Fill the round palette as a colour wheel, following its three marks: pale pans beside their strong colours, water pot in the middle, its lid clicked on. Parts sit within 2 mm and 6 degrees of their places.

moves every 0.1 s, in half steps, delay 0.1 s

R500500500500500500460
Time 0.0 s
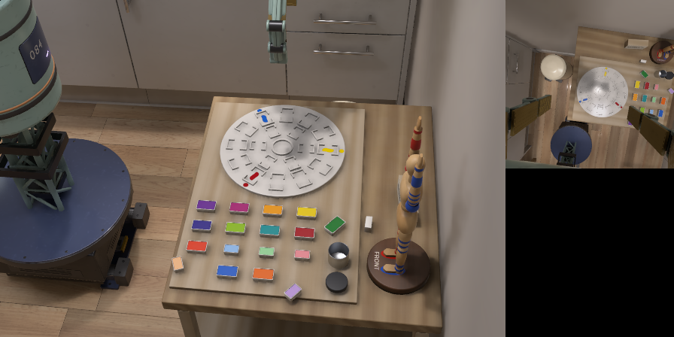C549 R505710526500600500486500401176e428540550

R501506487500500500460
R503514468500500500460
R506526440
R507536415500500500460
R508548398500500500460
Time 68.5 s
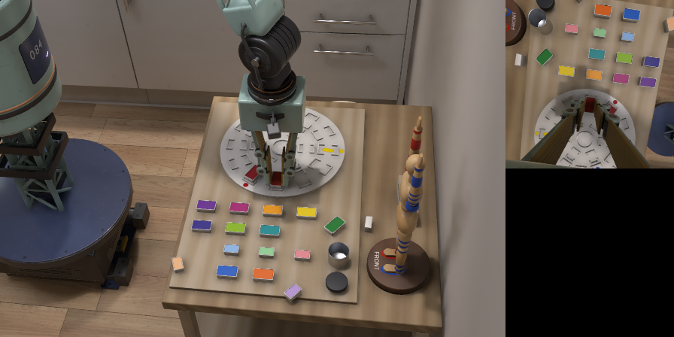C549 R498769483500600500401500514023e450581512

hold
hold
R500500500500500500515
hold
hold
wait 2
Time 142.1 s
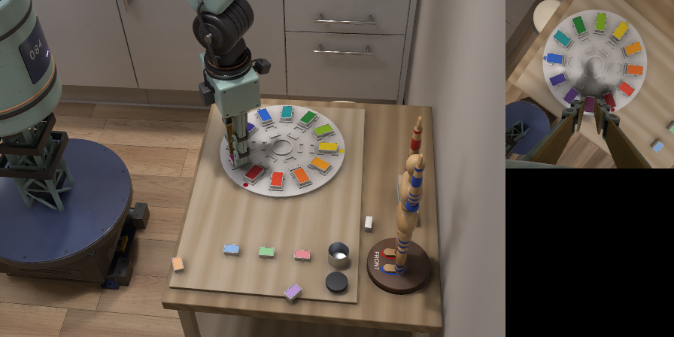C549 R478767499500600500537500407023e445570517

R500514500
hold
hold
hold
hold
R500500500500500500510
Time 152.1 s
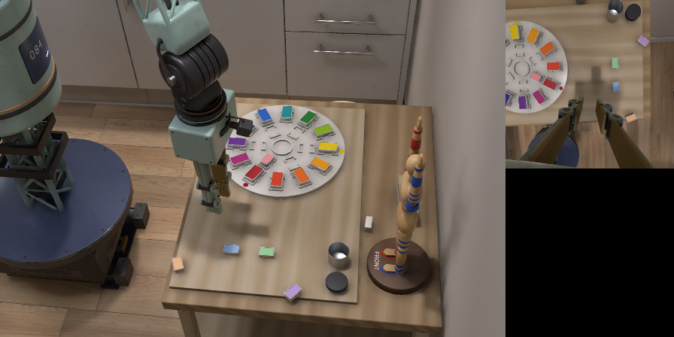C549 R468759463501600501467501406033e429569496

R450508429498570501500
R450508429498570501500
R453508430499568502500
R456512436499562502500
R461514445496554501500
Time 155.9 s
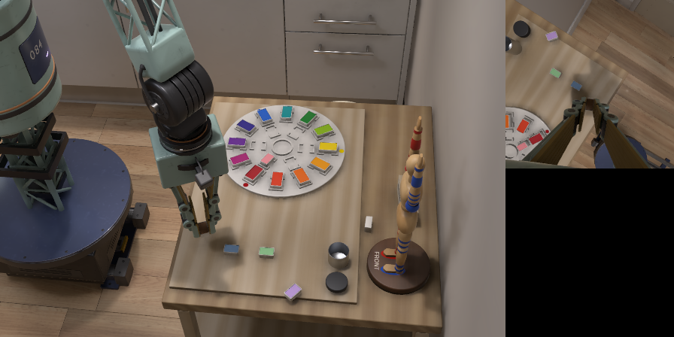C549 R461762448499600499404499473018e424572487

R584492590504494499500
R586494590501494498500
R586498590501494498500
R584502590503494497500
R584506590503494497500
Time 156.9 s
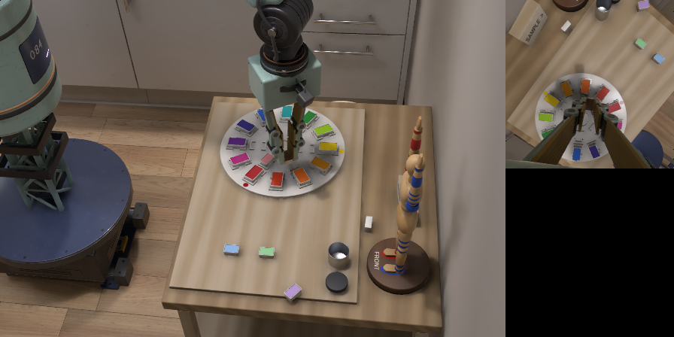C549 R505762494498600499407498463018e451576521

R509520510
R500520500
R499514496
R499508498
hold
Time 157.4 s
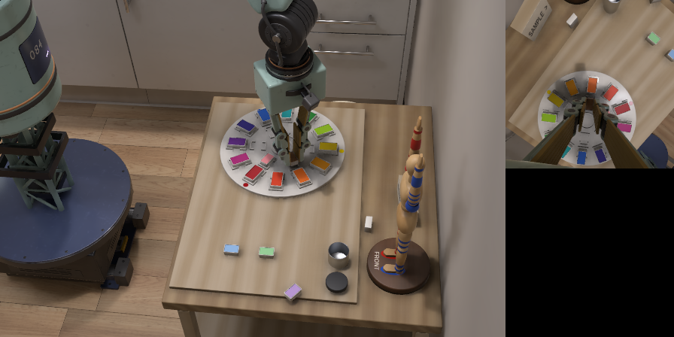C549 R507767496500600500407500463018e454579521

hold
hold
R500502500
R501506502
R501510502
R500512500
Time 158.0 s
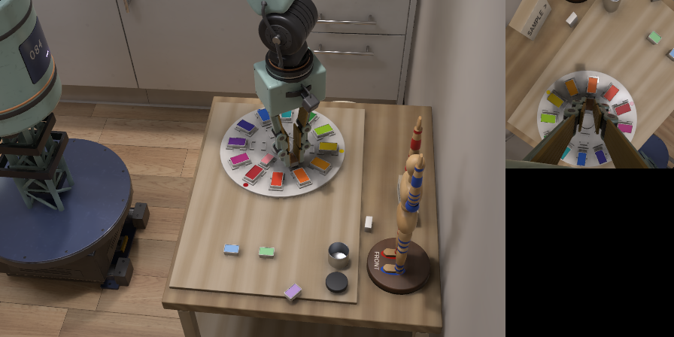C549 R507768497500600500407500463018e454580521

R499510498
hold
R500500500
hold
R500500500500500500515
hold
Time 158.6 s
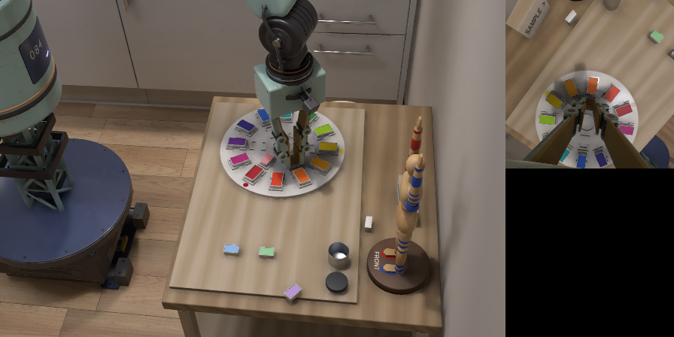C549 R507769496500600500407500463018e455581521

hold
hold
R500498500
R500482500
R499466498500498500500
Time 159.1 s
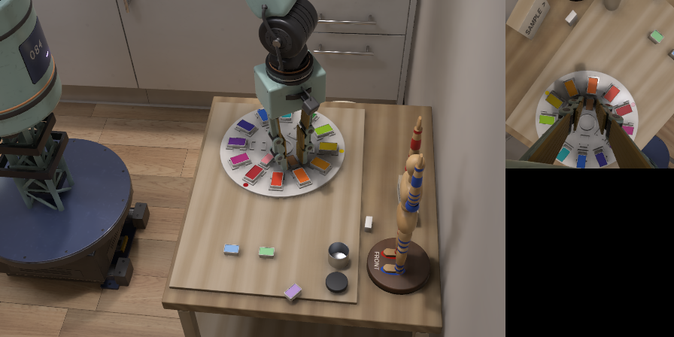C549 R507769496500600500407500463033e455581521

R494464479500488500500
R489474453500476500500
R479482421500460500500
R475484399500448500500
R471490386500440500500
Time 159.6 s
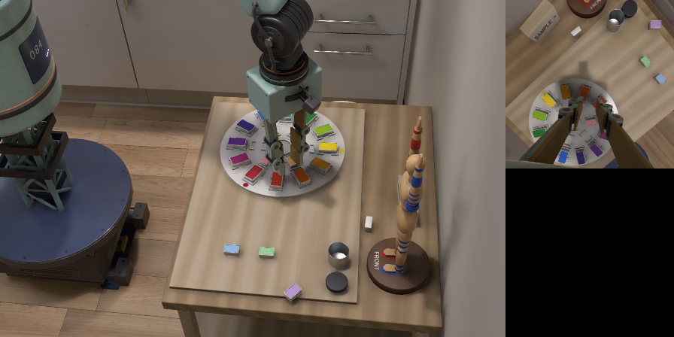C549 R504761484500600500418500443033e449577516

R470494382500438500500
R469500380498438501500
R470504382498440501500
R473512391498444501500
R475516405496450499500
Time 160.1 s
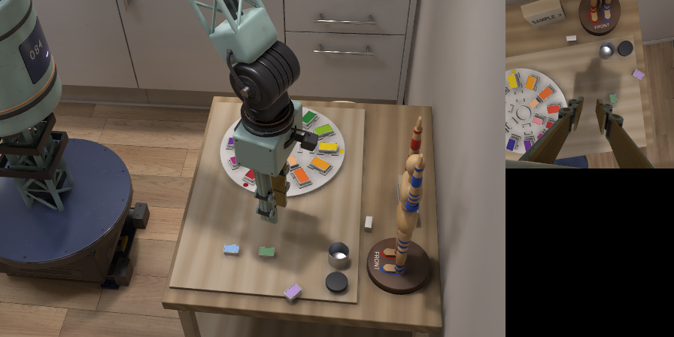C549 R496760453500600502461501408033e440581497

R482520430496462499500
R489522455496476499500
R496526478496488501500
R498524494
R500512500
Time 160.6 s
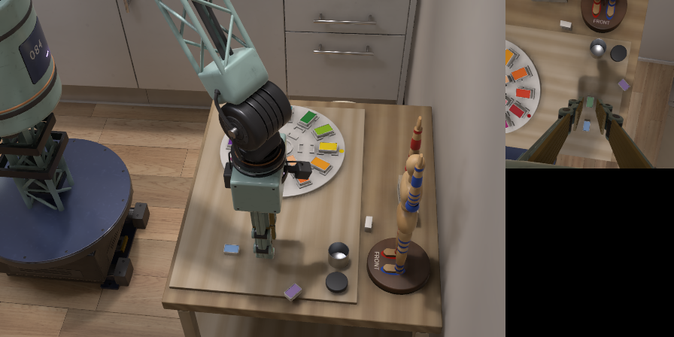C549 R492766439500600502486502401033e437589486

hold
hold
hold
R501512502
R501520502
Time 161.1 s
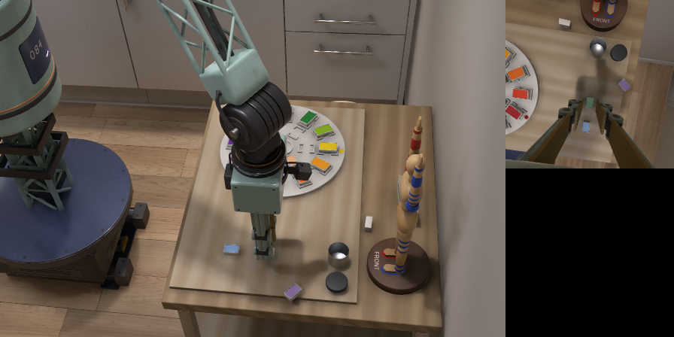C549 R492767439500600500486500401033e438589486

R500520500
R500512500
R502506499
hold
hold
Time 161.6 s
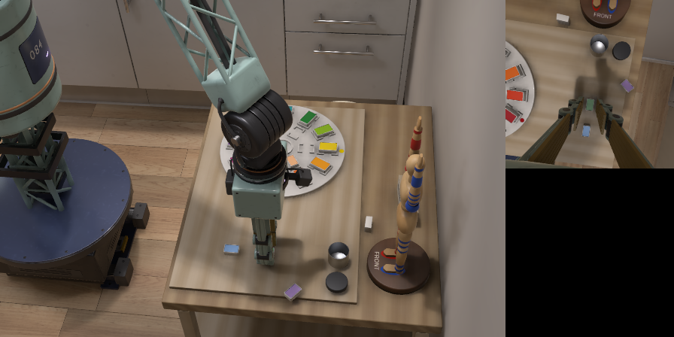C549 R492771439500600500486500401033e439592485

hold
R500500500500500500481
hold
hold
hold
R500496500
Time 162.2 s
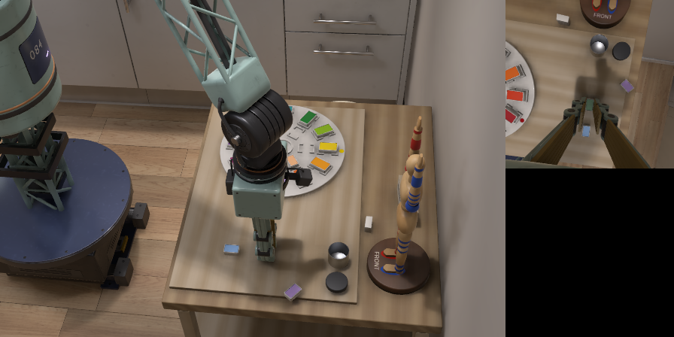C549 R492771439500600500486500401018e439592486

R500480500
R501462504500498500494
R504462522500492500500
R509474545500484500500
R516482577500472500500
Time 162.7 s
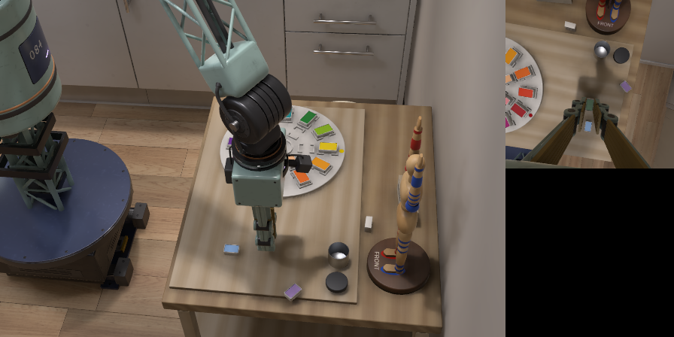C549 R492765441500600500489500401018e438587488

R522480598501464502500
R526484611501460502500
R527486615502458501500
R525490616504456501500
R525492616504456501500
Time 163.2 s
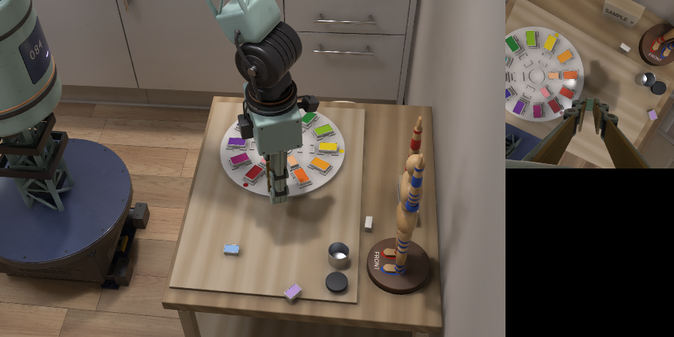C549 R498761466500600498521498402018e443578504

R525498616504456501500
R526500618502458501500
R525502616502458501500
R526506613502458501500
R524510604504462501500
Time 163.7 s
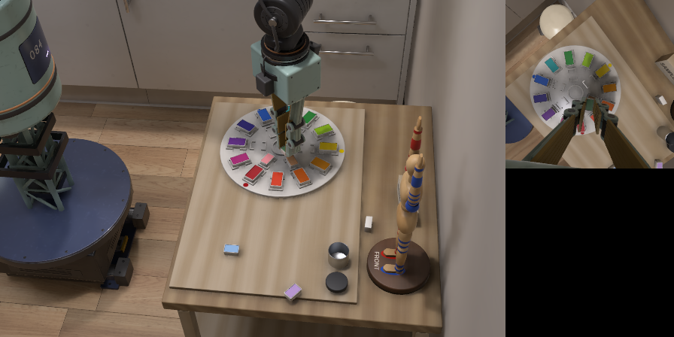C549 R506760501500600498561499421018e451574524

R520512592504466499500
R515514566504474499500
R509516545504484499500
R504518522
R502520506502498499500
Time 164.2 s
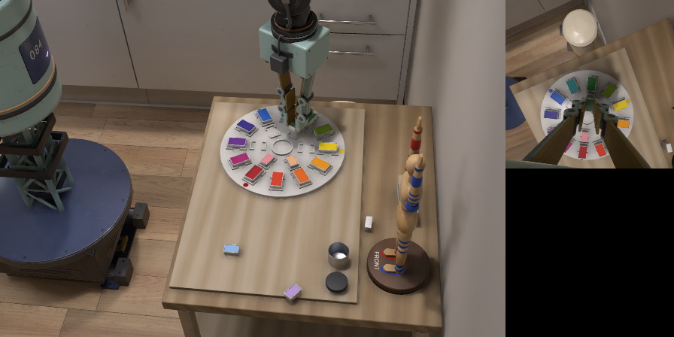C549 R510763519500600499578500438018e457575538

R501518498
R499512498
hold
R500502500
hold
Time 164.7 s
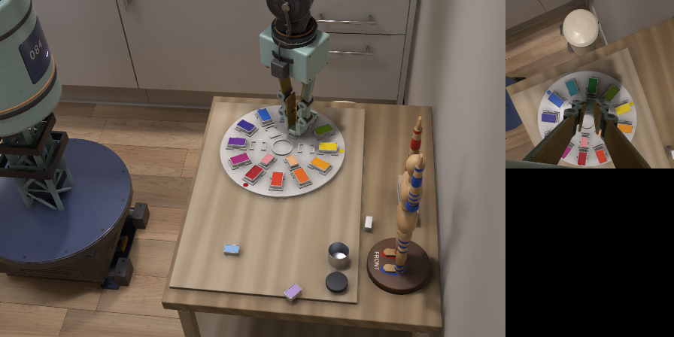C549 R510767520500600500579500438018e459577537

hold
R500502500
R500506500
R500510500
R500512500
R500508500
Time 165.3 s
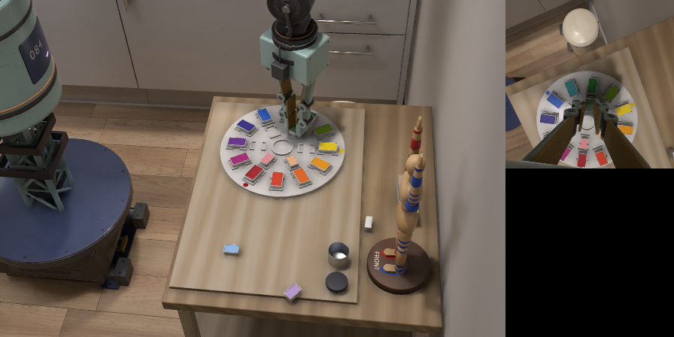C549 R510768520500600500579500438018e460578537

hold
hold
R500502500500500500515
hold
hold
hold
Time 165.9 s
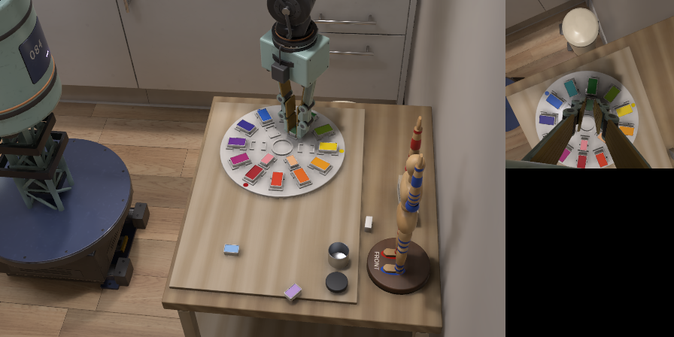C549 R510769520500600500579500438027e460579537

hold
hold
R498490501
R498472501
R494462487500504500500
R486470467500512500500
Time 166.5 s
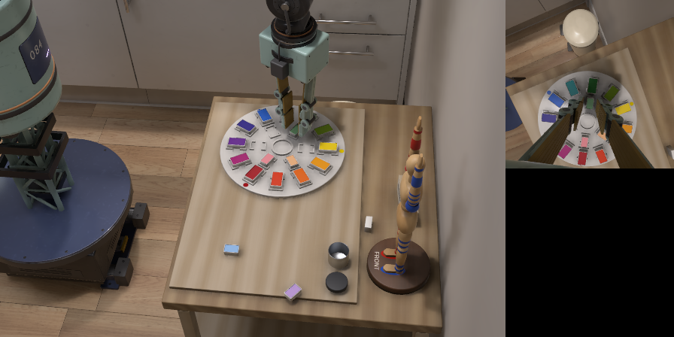C549 R510765520500600500578500438033e459577537

R475484441502522499500
R464486417502532499500
R456486396500540500500
R451488387501542502500
R448492386499542502500
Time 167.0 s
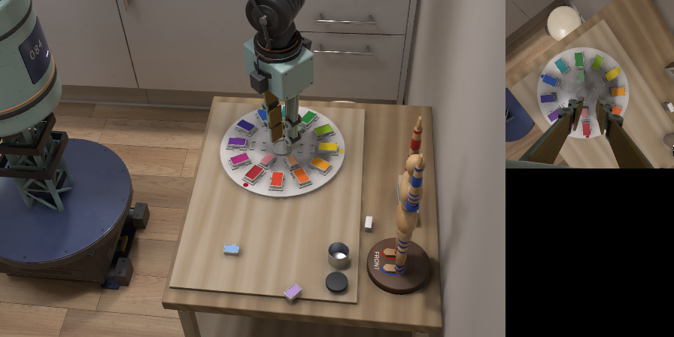C549 R501761499501600501559500419033e451572525

R448496386498544501500
R449498390498544501500
R448502386498544501500
R449506388497542503500
R449510388497542503500
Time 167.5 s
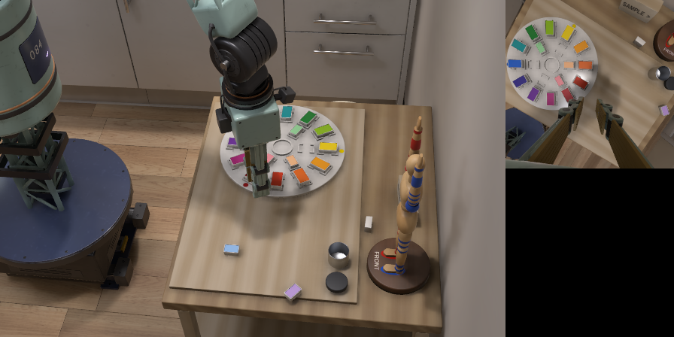C549 R487760469501600502522501402033e439573504

R453512395496540501500
R455514403496536501500
R465514423496530501500
R476518445496522501500
R487520468496512501500
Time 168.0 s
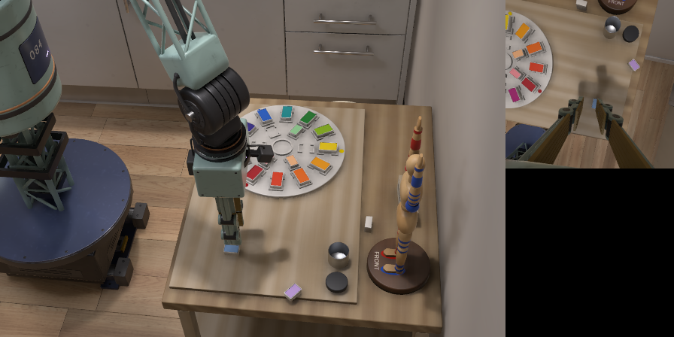C549 R476763446500600502492502400033e430578487

R495524489
R500520500
R501510502
hold
hold
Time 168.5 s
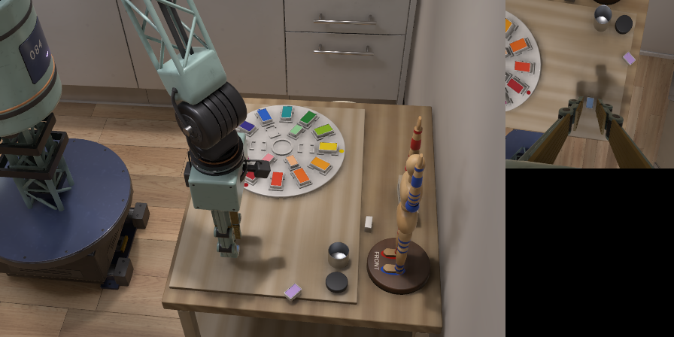C549 R475767442500600500486500401033e430582484

hold
R500510500
R499520498
R499520498
R500512500
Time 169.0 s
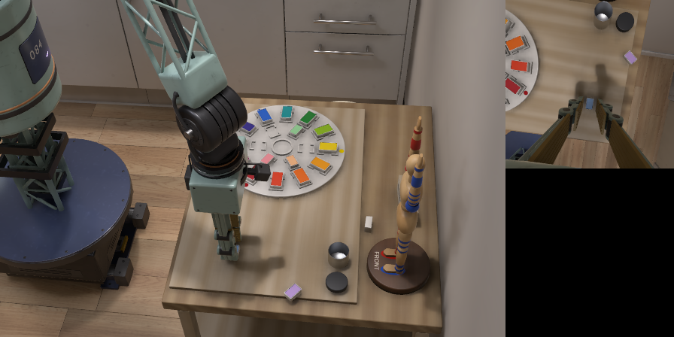C549 R474770441500600500486500401033e431584483

hold
R500504500
hold
R500500500
R500500500500500500481
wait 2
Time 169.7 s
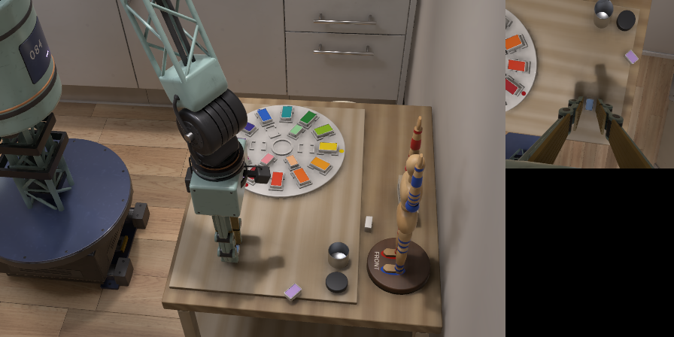C549 R475771441500600500486500401033e431585483

hold
hold
hold
R500496500
R500480500500500500494
R501462504500502500500
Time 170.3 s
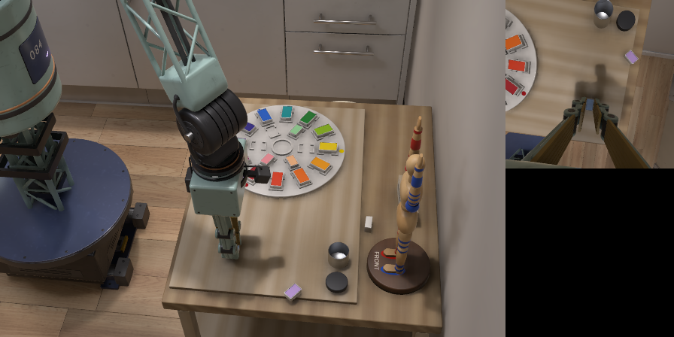C549 R475771441500600500486500401018e431585483

R506462521500508500500
R513472546500516500500
R520482576501528502500
R526480599501536502500
R532484610502540501500
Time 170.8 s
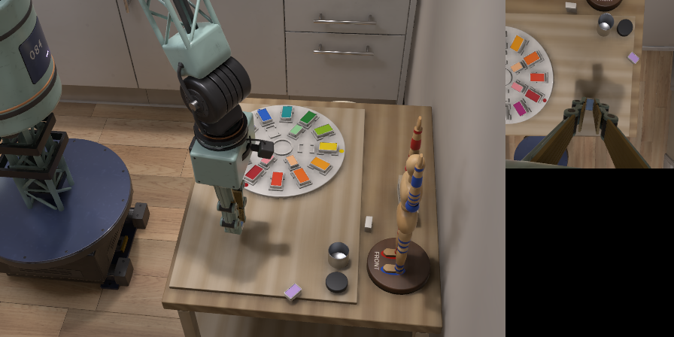C549 R478763453500600499470499404018e432577491

R533488613502542501500
R531490616504544501500
R531492616504544499500
R531496616504542499500
R531500616504542499500
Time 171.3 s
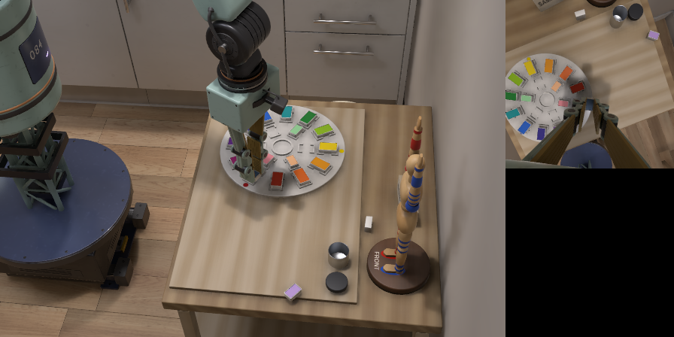C549 R486760484500600498436499424018e441570510

R531504616504544499500
R530506612504542501500
R529510602504538499500
R524514591504534499500
R518516570504526499500
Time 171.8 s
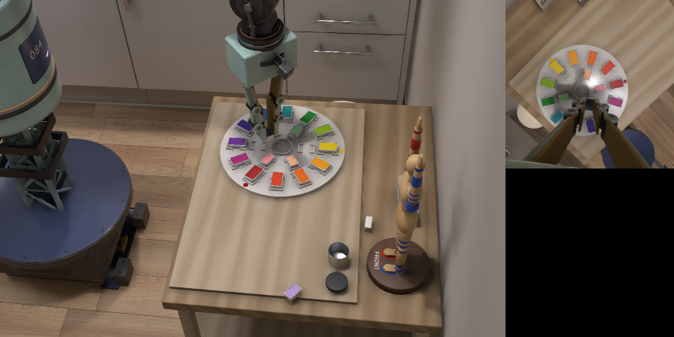C549 R494761513500600499412499453018e450568530

R513516544504516499500
R506518519504508499500
R502520506
R502518499
R502512499500500500500
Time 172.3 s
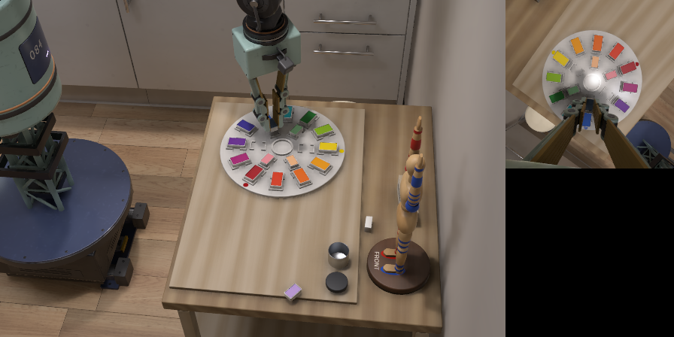C549 R496765521500600500407500463018e454571536

R500506500
hold
hold
hold
R500502500
R500504500500498500500
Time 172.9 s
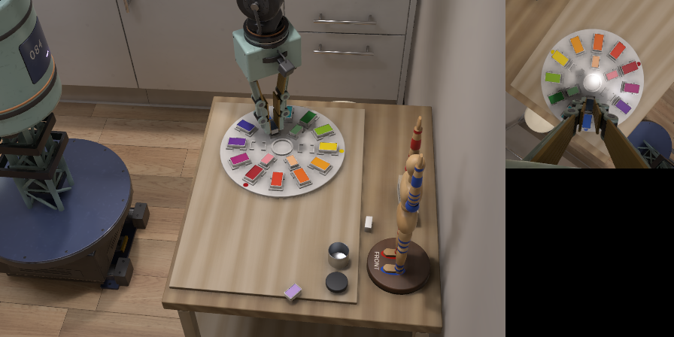C549 R497767521500600500407500463018e455573536

R500510500
R500514500
hold
hold
hold
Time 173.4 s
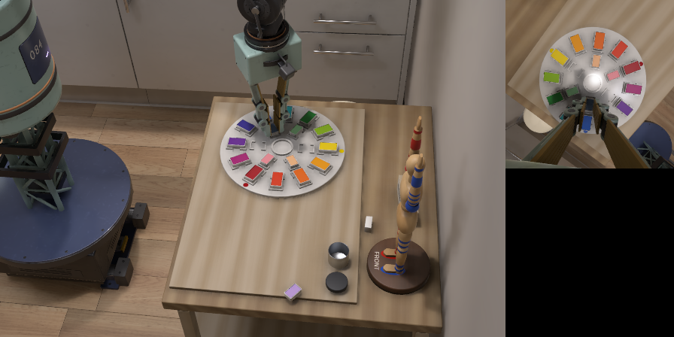C549 R497769521500600500407500462018e456574536

R500500500500500500515
R500500500
hold
hold
hold
hold
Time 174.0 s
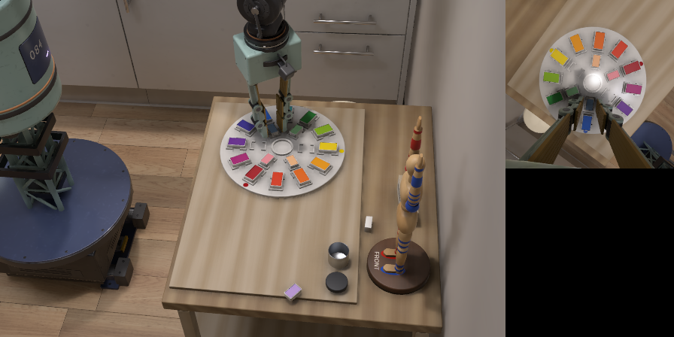C549 R497769521500600500407500462033e456574536

R500498500
R500482500
R501466496500502500500
R501466475500508500500
R504480449501516502500
R507486415501528502500
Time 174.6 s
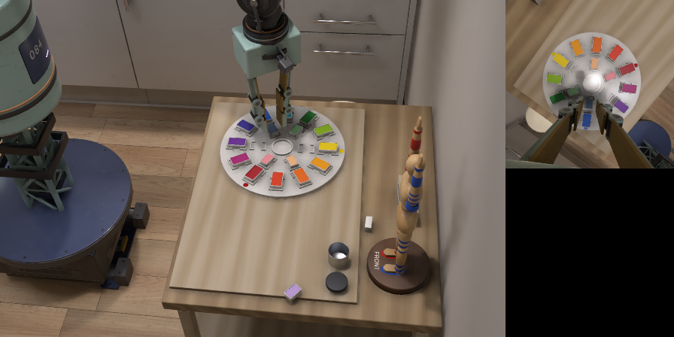C549 R497764520500600500407500464033e453570535

R508486390500536500500
R507488373500542500500
R508492369500544500500
R510494368498544499500
R510496368498542499500
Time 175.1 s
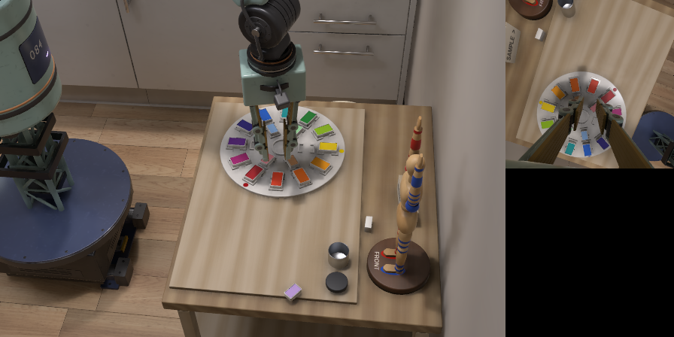C549 R499760491499600501400499497033e447573517

R510498368496542499500
R509500366496544499500
R508504369496544499500
R509506366496544499500
R510512368496544499500
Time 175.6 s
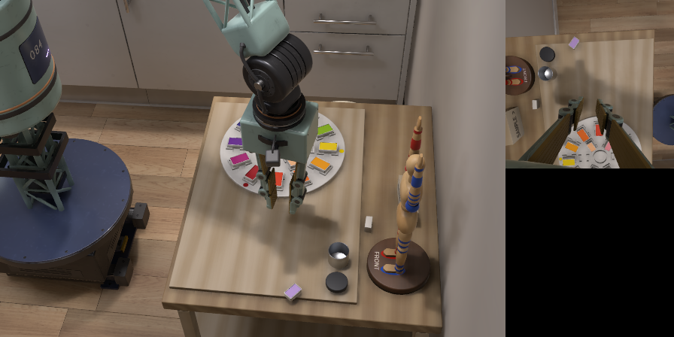C549 R501759459499600502406499533033e442583498

R508512371496542499500
R507514381495538497500
R508516398495534497500
R508518425493524498500
R506520448493516498500
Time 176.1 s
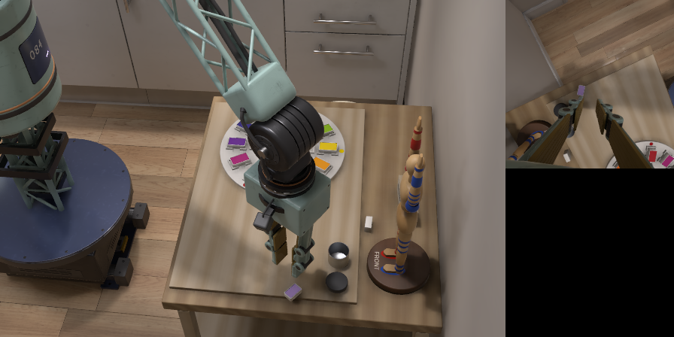C549 R503762426499600503425498566033e439599480

R504522476496508499500
R502522491
R501516502496500499500
R501506502
hold
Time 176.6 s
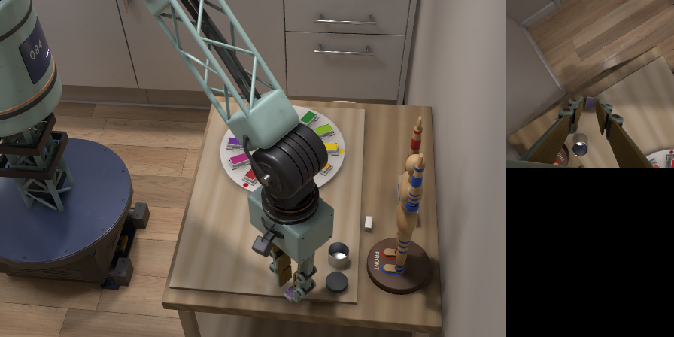C549 R504767416499600501432499574033e439606477

hold
R501510502
R501518502
R501520502
R500512500
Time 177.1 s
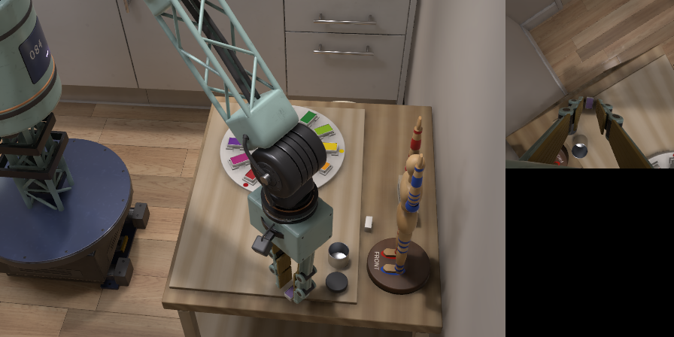C549 R504770416500600500432500574033e440606477

R500506500
hold
hold
hold
R500500500500500500481
hold
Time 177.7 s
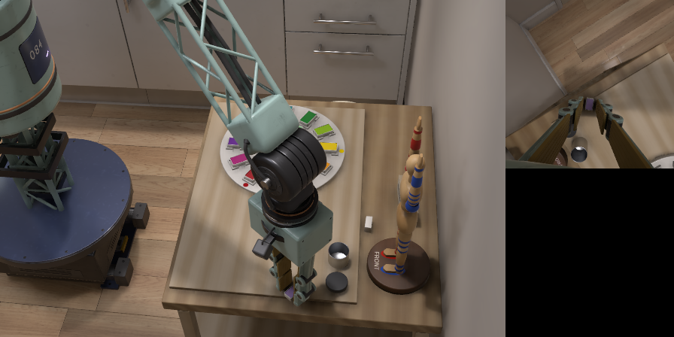C549 R504771416500600500432500574033e440608477

hold
hold
hold
hold
R500488500500500500494
R500470500
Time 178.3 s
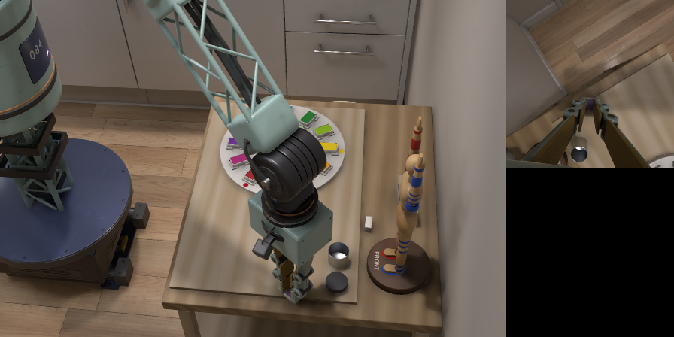C549 R504771416500600500432500574018e440608477

R499460511500494500500
R496470528500480500500
R491482555500464500500
R487484579501448502500
R486482596501436502500
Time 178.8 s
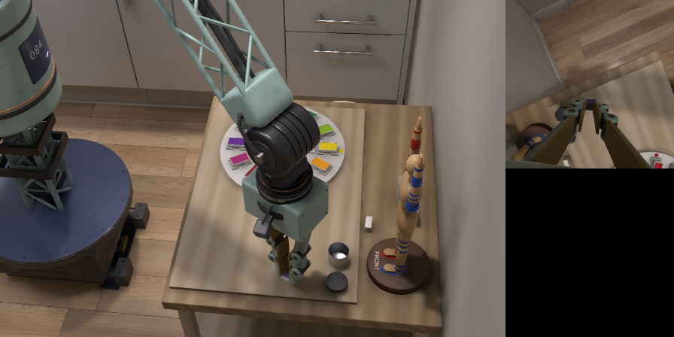C549 R503764422501600499422501563018e439598481

R483486601503430503500
R482488603503430503500
R482490603503430503500
R482490605503428503500
R484494604503428503500
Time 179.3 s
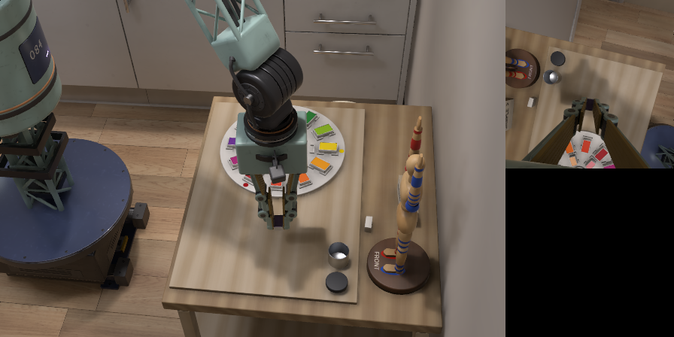C549 R498760452501600498400501498018e440583495

R482496605505428503500
R484498604503428503500
R482500603503428503500
R484504604503430503500
R484504603503430503500
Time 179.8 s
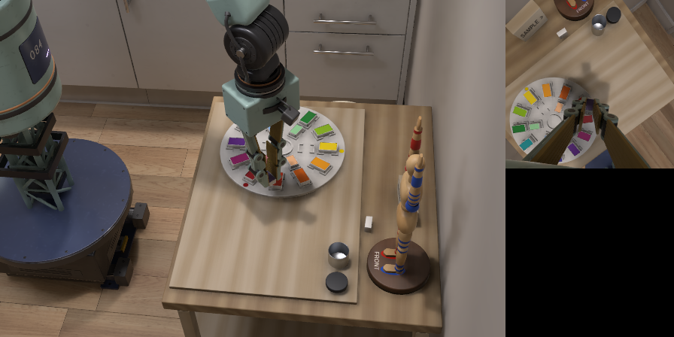C549 R494760477501600498419500441018e443573510

R484508603503430503500
R485508598502434501500
R486510589504440501500
R489510570504452501500
R491512548502466501500
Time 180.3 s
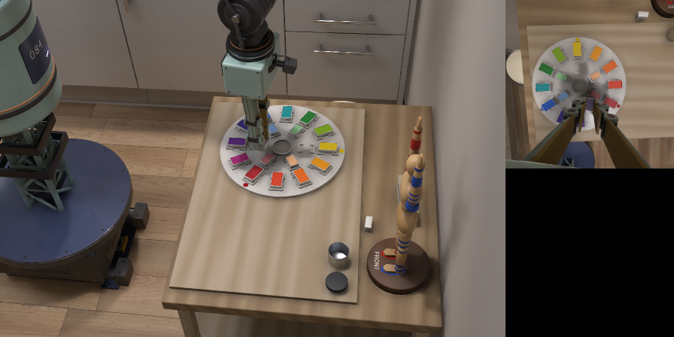C549 R490761504501600498469499405018e447568525

R494516529502480501500
R499520513502492501500
R501520502
R501514498
R501508498
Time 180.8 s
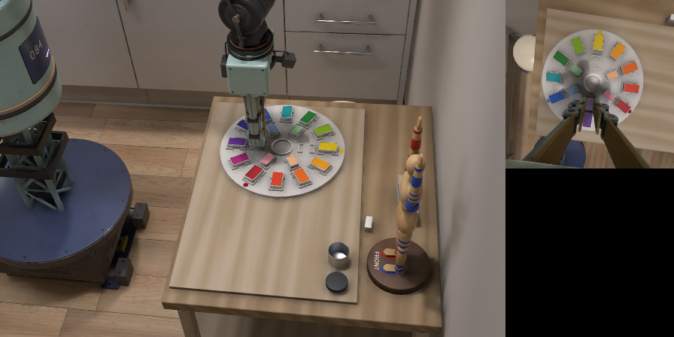C549 R488766511499600500486500401018e451571528

hold
hold
hold
R498502501
R498504501
R498510501
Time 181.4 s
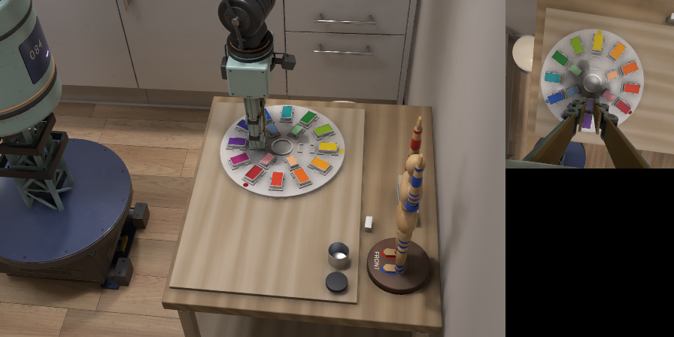C549 R488767511500600500486500401018e451572527

R500514500
R500510500
hold
hold
hold
